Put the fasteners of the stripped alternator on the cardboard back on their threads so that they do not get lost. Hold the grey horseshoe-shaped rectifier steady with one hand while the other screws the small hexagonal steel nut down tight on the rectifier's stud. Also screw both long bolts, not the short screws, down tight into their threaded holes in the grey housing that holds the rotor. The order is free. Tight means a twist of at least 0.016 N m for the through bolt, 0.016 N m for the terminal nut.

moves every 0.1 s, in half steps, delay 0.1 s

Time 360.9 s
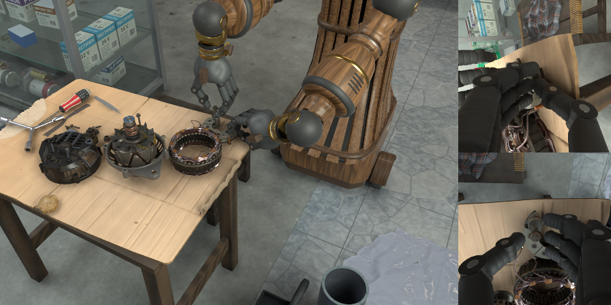C543 R486670478500600500595500470022t500479645i523519647m500519647r477519646e527624552 L503679463445554564534584458000t500507644i523496646m500492647r477492647e585602478

R500500500500418500500
R501500498500456500500
hold
R500500500
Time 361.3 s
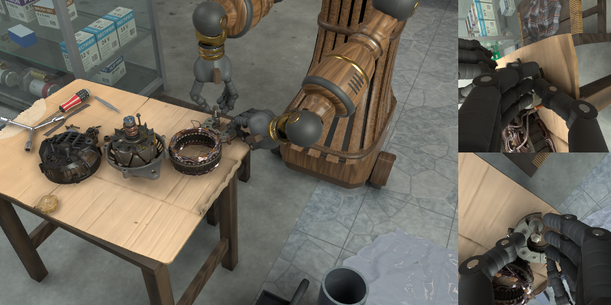C543 R486670478500600500596500526022t500479645i523519647m500519647r477519646e527624552 L503679463445554564534584458000t500507644i523496646m500492647r477492647e585602478

hold
Rt500505500i500495500m500495500r500495500
hold
Ri500495500m500495500
Rt500505500i500495500m500495500r500495500
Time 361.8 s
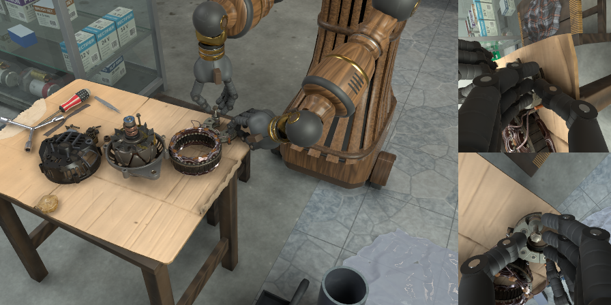C543 R486670478500600500596500526016t500482645i523516647m500516647r477516646e527624552 L503679463445554564534584458000t500507644i523496646m500492647r477492647e585602478

Rt500505500i500495500m500499500r500495500
Rt500505500i500495500r500495500
Rt500505500i500495500r500495500
Rt500499500i500495500r500495500
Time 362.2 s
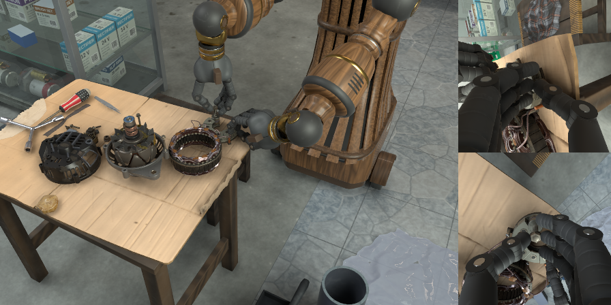C543 R486670478500600500596500526010t500487645i523510647m500515647r477511647e527624552 L503679463445554564534584458000t500507644i523496646m500492647r477492647e585602478

Ri500495500r500495500
Rt500503499i500499499m500497499r500500499
Rt500507498i500499499m500495499r500500499
Rt500510496i500498498m500494498r500499498
R500500500500516500500r500498499
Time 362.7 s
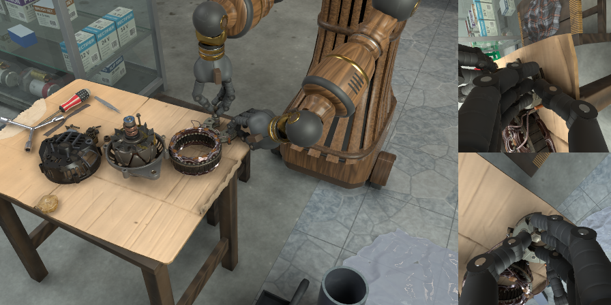C543 R486670478500600500596500526009t500488645i523505646m500515647r477506646e527624552 L503679463445554564534584458000t500507644i523496646m500492647r477492647e585602478

R500500500500554500500m500493498
R499498502500586500500m500492497 Lt500497498i500501499m500504498r500505498
R501498503500596500500
R502500501500598500500 Li500501500
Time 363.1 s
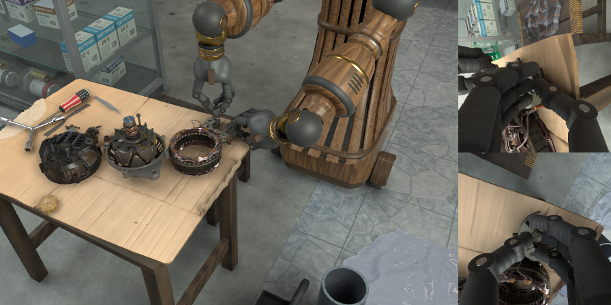C543 R486670478500600500599500489008t500490644i523503645m500515647r477505645e527624552 L503679463445554564534584458000t500507644i523496645m500493647r477492647e585602478

R502500501500598500500 Lt500497499
R502500501500598500500 Lr500505499
R500500500500600500500
R501498498500600500500
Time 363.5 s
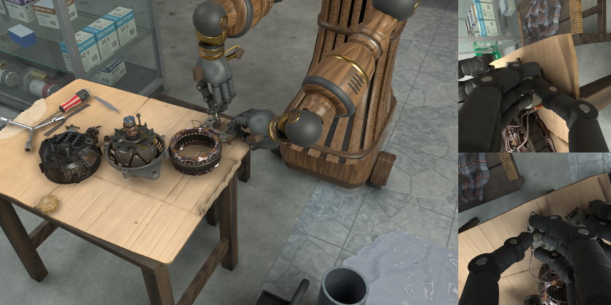C543 R487670479500600500565500424008t500489644i523503645m500515647r477505645e527624553 L503679463445554564534584458000t500507644i523497645m500493647r477492647e585602478

R503498499500598500500
R503500499499598502500
R503500499499598502500
R501498498498598499500
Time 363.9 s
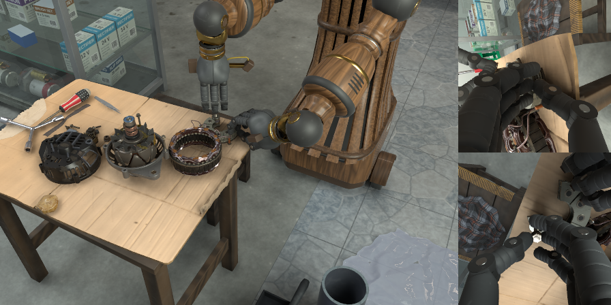C543 R487670479500600500494500400008t500489644i523503645m500515647r477505645e528624553 L503679463445554564534584458000t500507644i523497645m500492647r477493647e586602478

R502500497498598499500
R502500497500598500500
R501498498500598500500 Lm500505499
R501498498500598500500
